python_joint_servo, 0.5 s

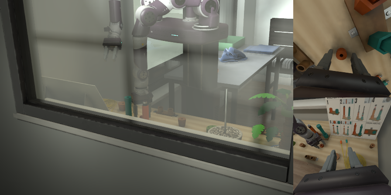R joints 47 0 83 97 98 48 1, 331 -241 270, 61 42 -67, 56 -83 -1, 38. L joints -26 75 28 76 5 1 -96, 368 40 27, 0 0 -100, 89 -45 0, 58. Torso joints 975. Base. Camera 1567 1337 766, -65 -68 -34, -72 70 -3
right.servo_j([0.829, 0.002, 1.450, 1.691, 1.710, 0.834, 0.009])
right.gripper.move(0.038)
left.servo_j([-0.450, 1.306, 0.487, 1.331, 0.096, 0.017, -1.681])
left.gripper.move(0.058)
torso.move(0.975)
base.move(0.000, 0.000, 0.000)

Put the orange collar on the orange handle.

right.servo_j([0.828, -0.001, 1.447, 1.695, 1.708, 0.834, 0.012])
left.servo_j([-0.445, 1.288, 0.599, 1.213, 0.028, 0.031, -1.617])
left.gripper.move(0.022)
torso.move(0.974)
